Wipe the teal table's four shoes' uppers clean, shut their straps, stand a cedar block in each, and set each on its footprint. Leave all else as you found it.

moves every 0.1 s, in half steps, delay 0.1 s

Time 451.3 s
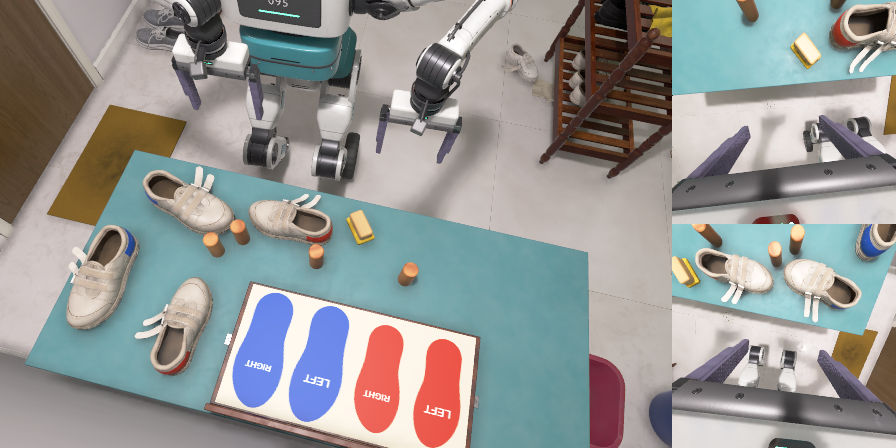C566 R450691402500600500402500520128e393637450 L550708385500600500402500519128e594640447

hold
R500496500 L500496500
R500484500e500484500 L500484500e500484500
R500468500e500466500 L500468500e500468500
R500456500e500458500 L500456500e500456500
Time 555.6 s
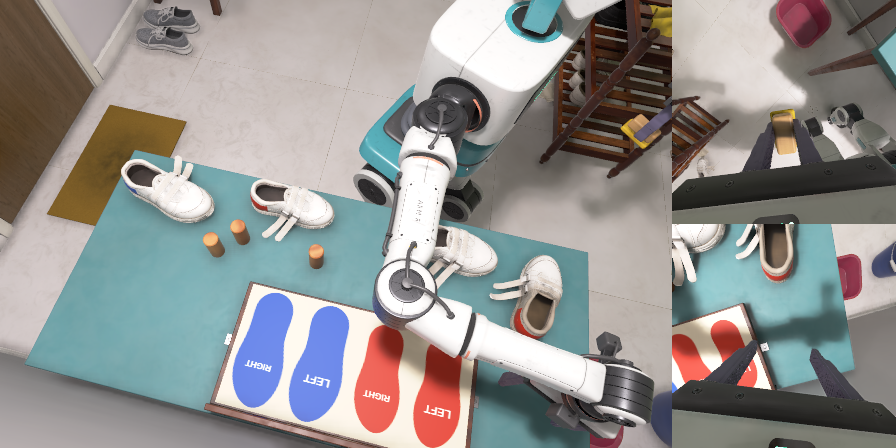C566 R595713255500600501577500436098e529652289 L701713407494600497424494435033e701647484

L538494547504480493500
R500502500 L520496522
L506498506501498498500
hold
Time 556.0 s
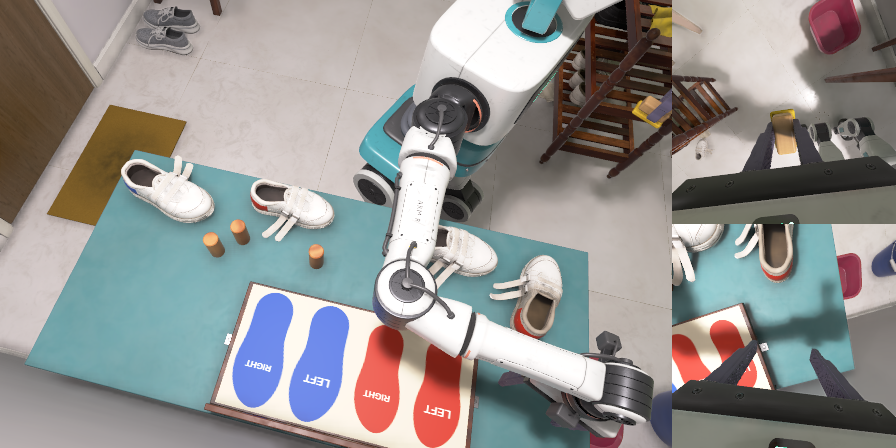C566 R595713255500600500577500436098e529652289 L710712418499600500436499423033e697649492

hold
hold
B500500496
B500500490
B500500482
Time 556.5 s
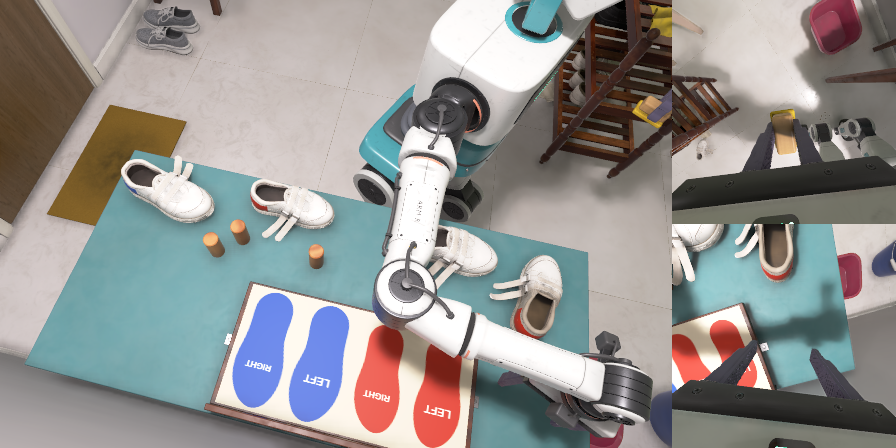C566 R595714255500600500577500436098e528652289 L710712418500600500435500424033e697649492

B500500474
R498500499 L499500497 B500500466
B500500460
B500500454
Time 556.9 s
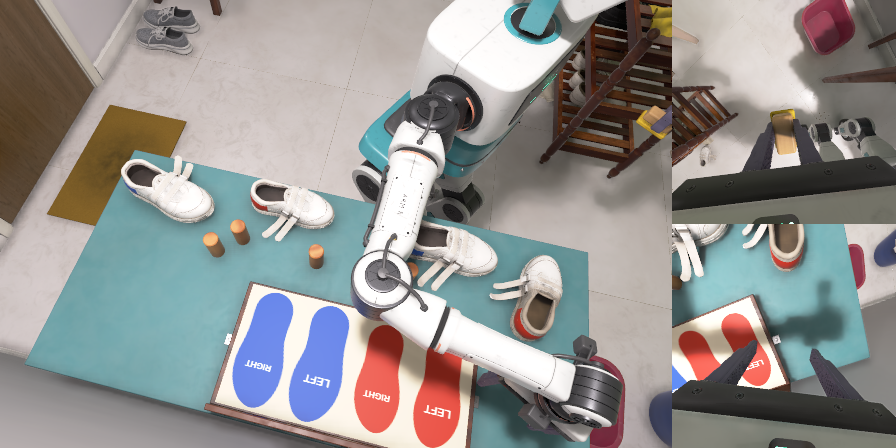C566 R583714254500600500572500430098e519652293 L710712408500600500430500429033e702648482

R499500502500502500500 B500500447
B500500441
R498500499 B500500436
R498500499 B500500432
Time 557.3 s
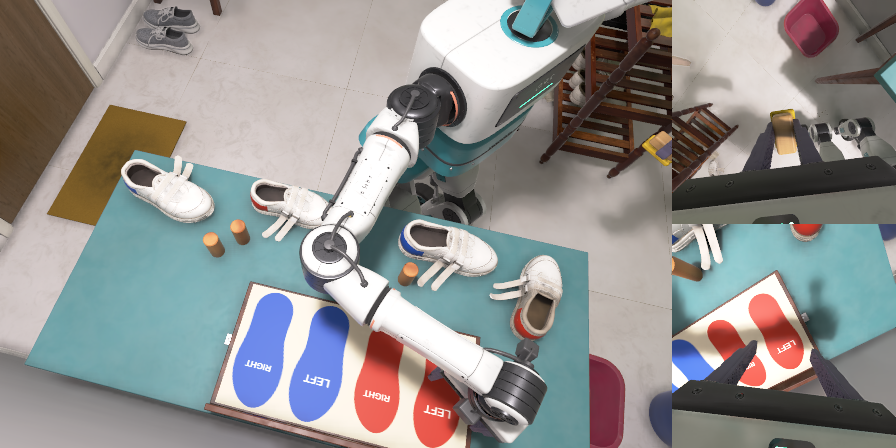C566 R557714256500600500559500419098e500652305 L707712387500600500420500441033e711648462

L501500498 B500500427
B500500424
B500500421
B500500419
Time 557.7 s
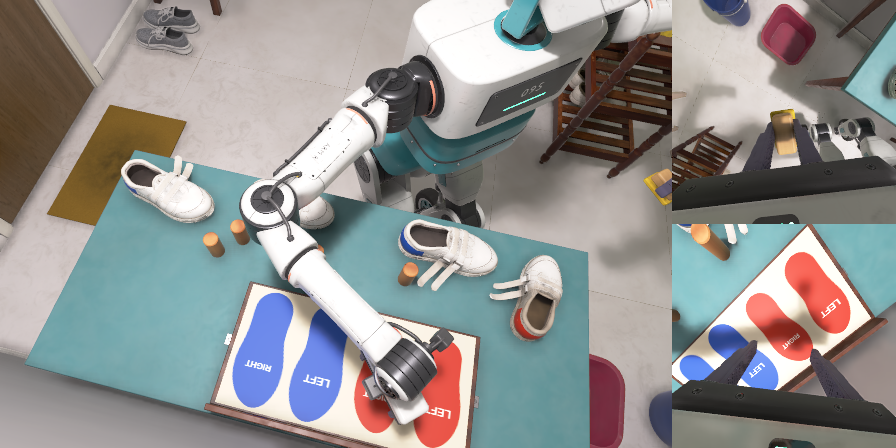C566 R522714265500600500540500408098e477652325 L697712360500600500409500460033e718648433

B500500417
B500500417
R499500502 B500500417
B500500417
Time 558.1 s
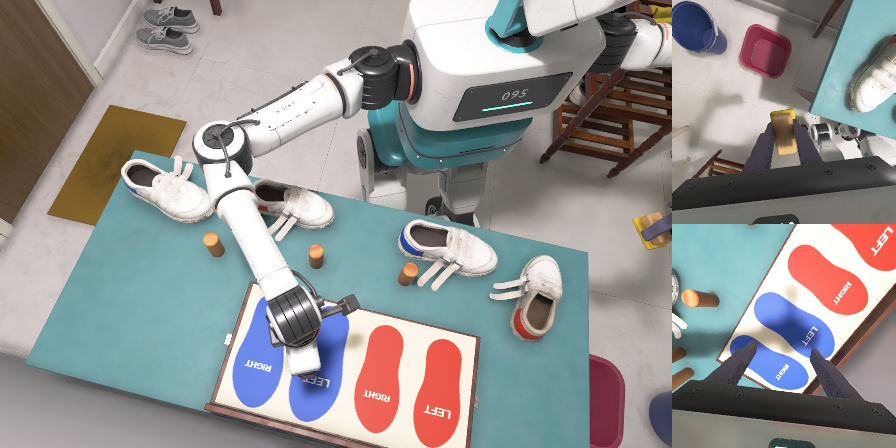C566 R486714284500600500516500401098e458652353 L679712333500600500401500483033e717648398

B500500418
B500500421
B500500424
B500500427
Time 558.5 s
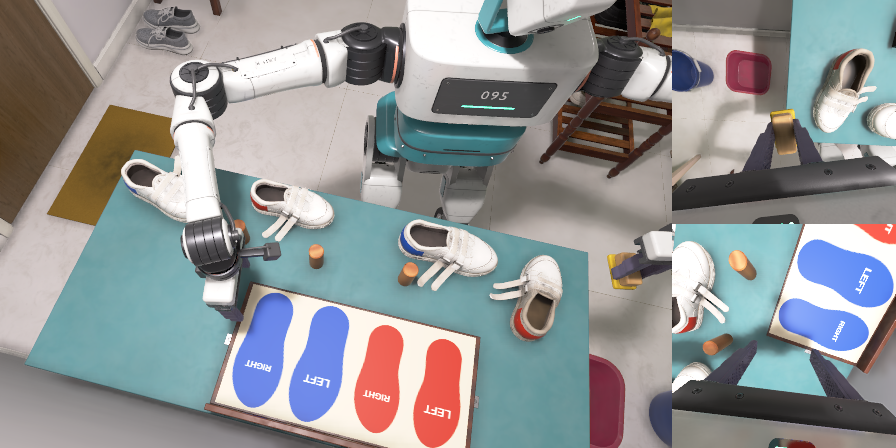C566 R456714312500600500491500400098e445652386 L656712311500600500400500508033e708648365

B500500431
R501500498 B500500436
B500500441
B500500447
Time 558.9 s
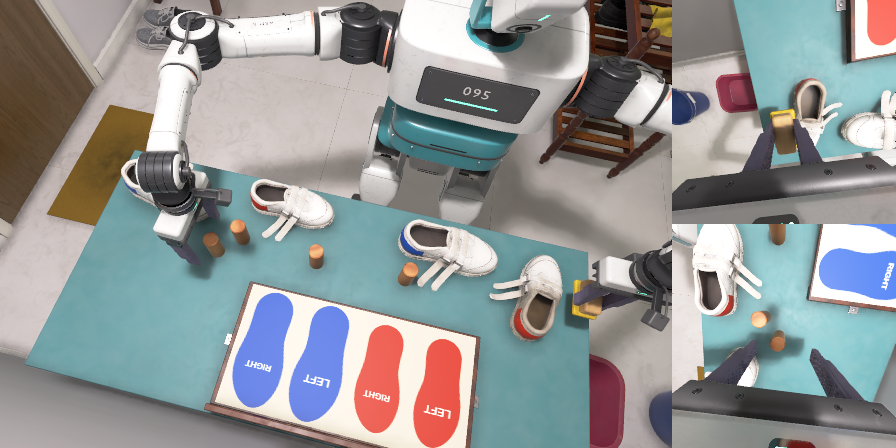C566 R438714337500600500473500404098e442652415 L634712299500600500404500527033e694648339

B500500453
B500500459
L502500501 B500500466
R501500498 B500500473
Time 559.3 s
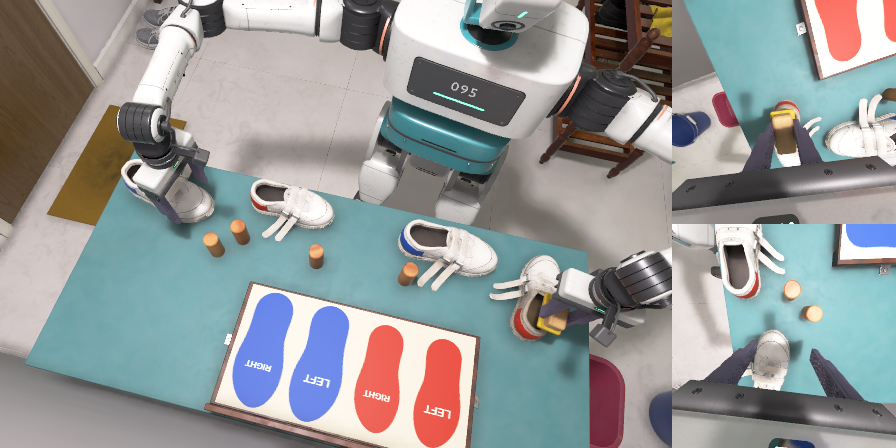C566 R427714362500600500457500410098e443652435 L614712292500600500410500543033e682648323

B500500481
B500500489
R501500498 L502500501
R501500498500498500500
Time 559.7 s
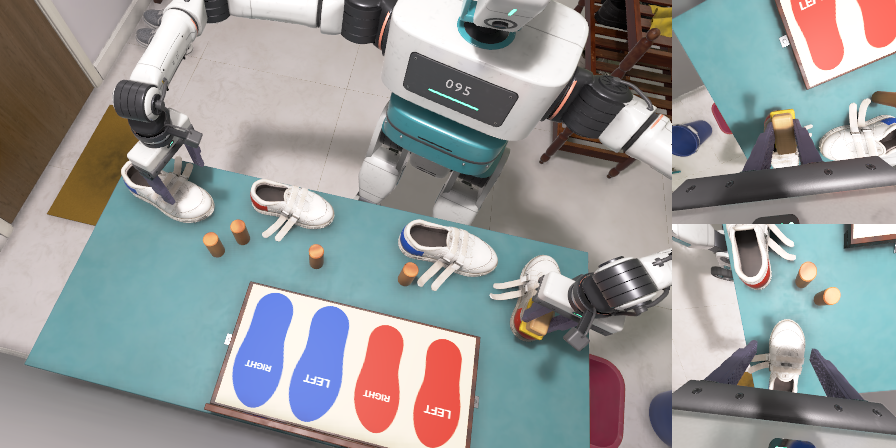C566 R424714371500600500451500413098e444652443 L606712290500600500412500548033e676648317

hold
L500498500
hold
hold
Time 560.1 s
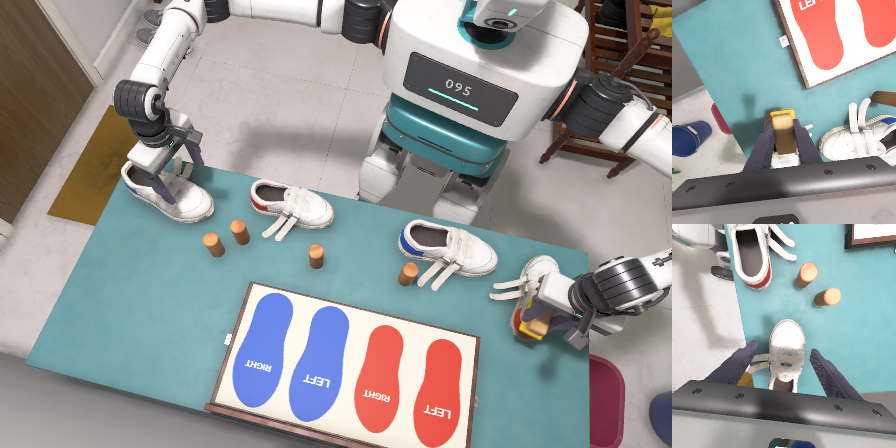C566 R424714371500600500452500412098e444652443 L606712290500600500412500548033e676649317

L501504503
L503530511
L505556519500498500500
L510552526
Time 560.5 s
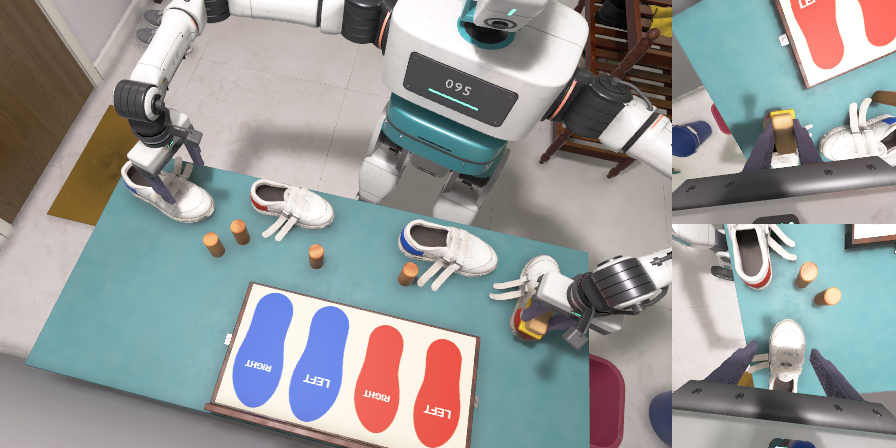C566 R424714371500600500452500412098e444652443 L606713291500600500412500548033e677649318

L509534521
L484516475
L465510439
L493508484
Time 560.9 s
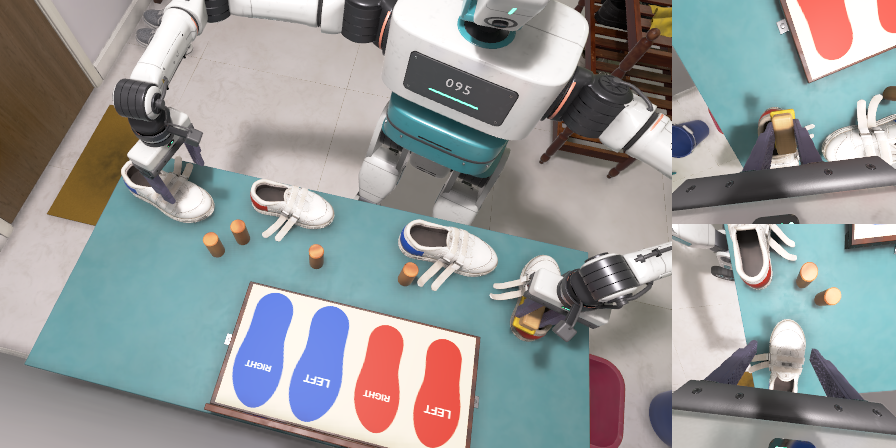C566 R424713372500600500452500412098e444652443 L607722292500600499412500548033e677651318

L526506544
L510506515
L478508458e466490474
L492508486
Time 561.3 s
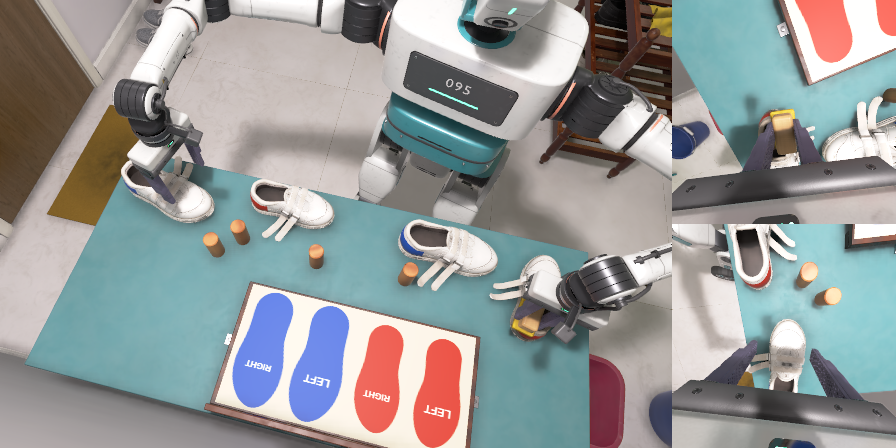C566 R424713372500600500452500412098e444652443 L607722292499600498412500548033e677652318

L525506546
L511506518
L478508458
L492508486
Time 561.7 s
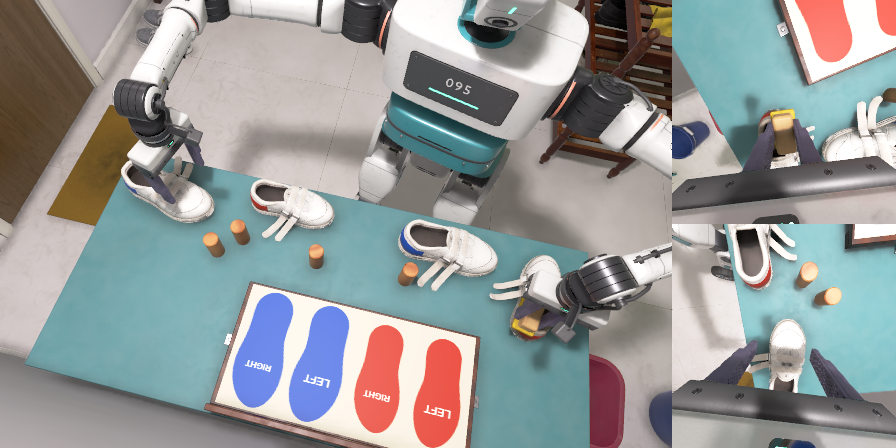C566 R424713372500600500452500412098e444652443 L607722292499600498412500548033e677651318

L525506546
L512506516
L478508458e466492474
L492508486e487494490
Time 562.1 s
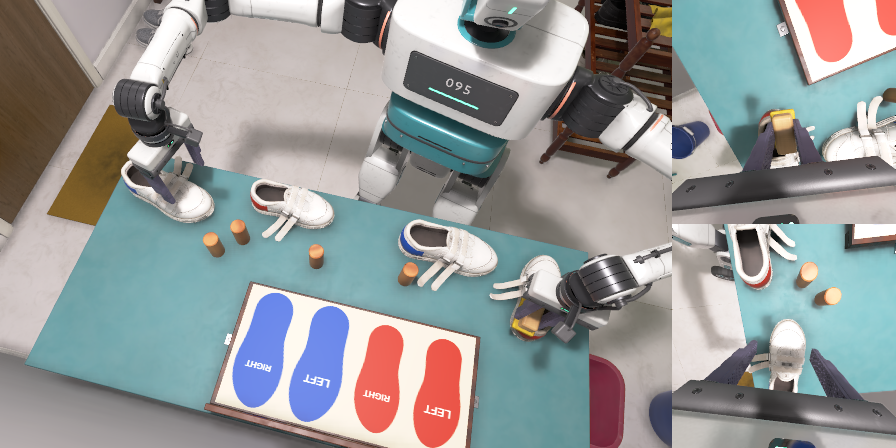C566 R424713372500600500452500412098e444652443 L607722292499600498412500548033e677652318

L523506545e529502526
L512506516e511506509
L478506449e465494473
L487494433e468490475
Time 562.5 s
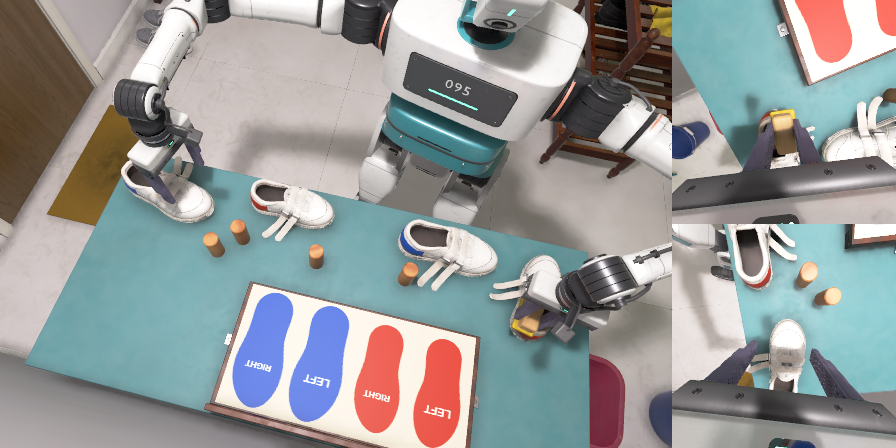C566 R424713372500600500452500412098e444652443 L607722292500600498412500548033e677651318

L523484455
L545494473
L548516483
L549518527
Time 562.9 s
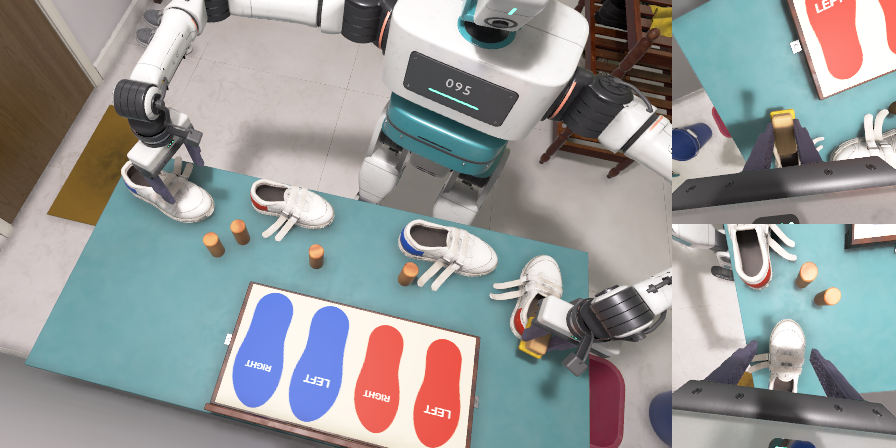C566 R424713371500600500452500412098e444652443 L609721281500600500412500548033e676651317

L546506565
L513506518
L476508457
L491508488
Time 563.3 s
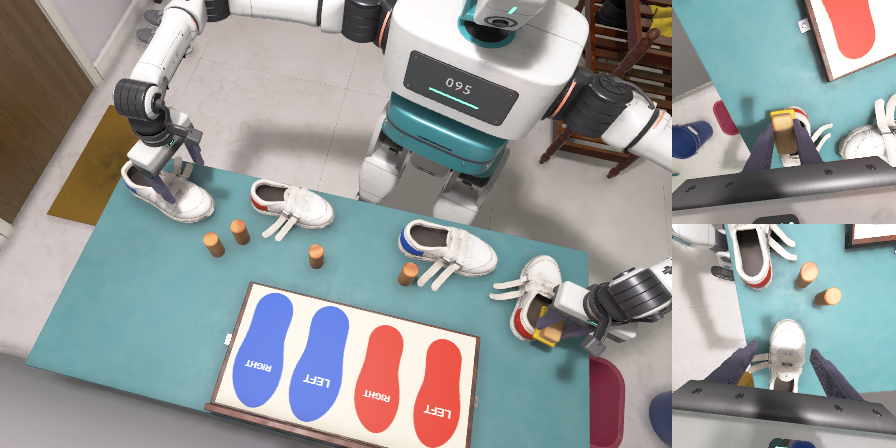C566 R424713372500600500452500412098e444652443 L617722287499600498412500548033e683653323

L524506548
L509506517
L477508455e462492465
L492508486e486492488
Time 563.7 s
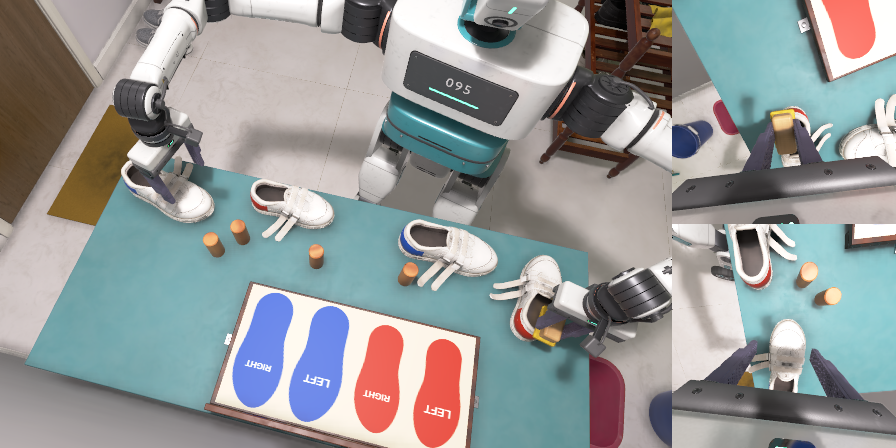C566 R424713372500600500452500412098e444652443 L617722287499600499412500548033e683653323

L525506546
L509506517
L476508457
L491508488
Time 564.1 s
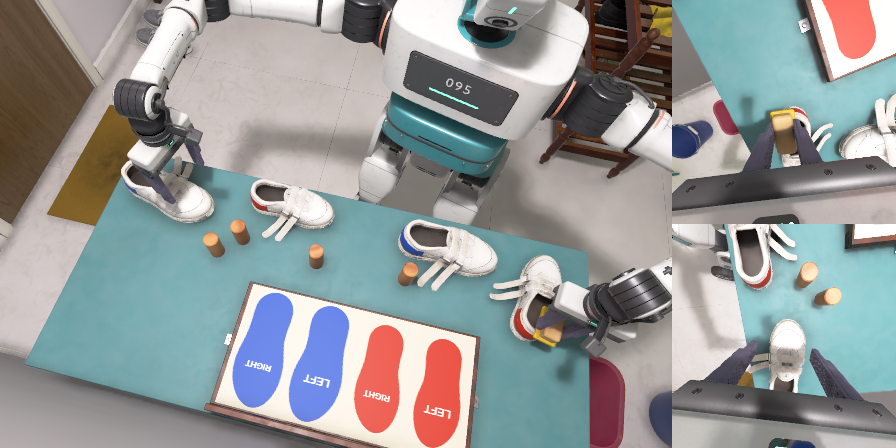C566 R424713372500600500452500412098e444652443 L617722287499600499412500547033e683652323

L524506548
L509506517
L476508457
L492508486
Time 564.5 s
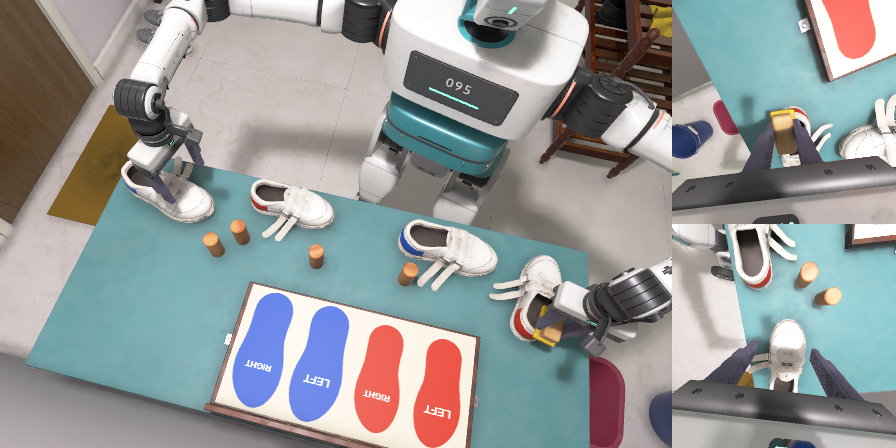C566 R424713372500600500452500412098e444652443 L617722287499600499412500547033e683653323

L528506552
L535506561
L515510527
L502510505
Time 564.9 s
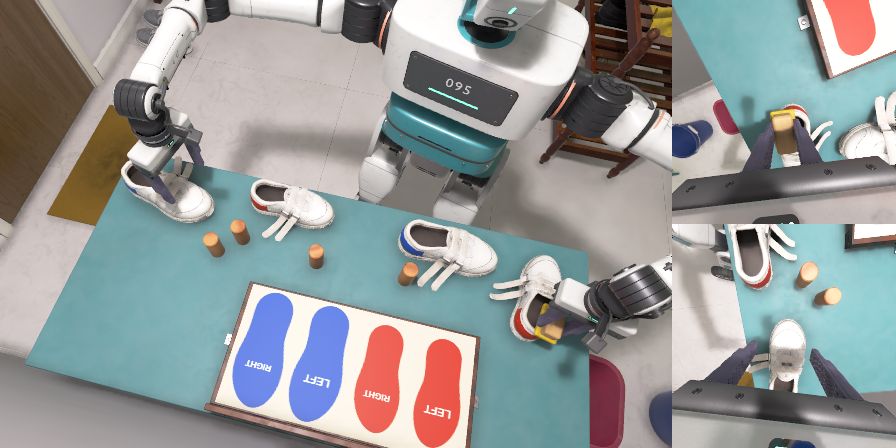C566 R424714371500600500452500412098e444652443 L618722289499600498412500548033e685654326

L500510504
R497500501 L500506504
R484500505 L500490504
R465500513 L496468507
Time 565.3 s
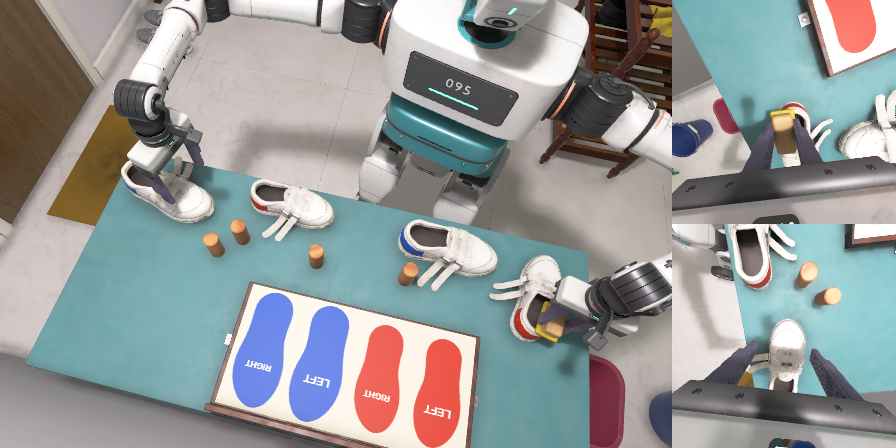C566 R424714371500600500452500412098e444652443 L619721290499600498412500547033e686654326

R435498526 L469448519501492498500
R411500537 L440444537500484500500e467474468
R402502539 L414458555500478500500e449464456
R409500536 L398476567502474501500
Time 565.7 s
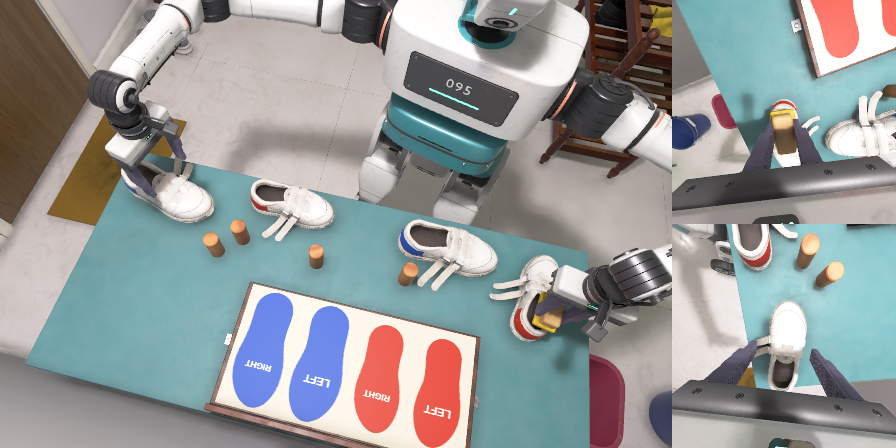C566 R411713376501600500452500412098e444652443 L612712295500600499409500542033e682651322

R432500528 L391490572502470501500
R456498517 L388496573502470501500
R480500507 L388502573502470501500
L386504572501470503500e380470456
